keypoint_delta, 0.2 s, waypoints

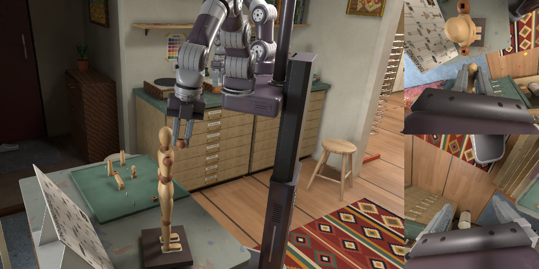R 108 440 1788, 0 100 0, -39 0 -92, 94. L -42 364 822, -11 99 0, 99 11 6, 21. Base. Camera 799, 2 39 92, 100 -4 0

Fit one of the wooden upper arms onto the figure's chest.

R500500500 L475511509489499503511501499 B500500500
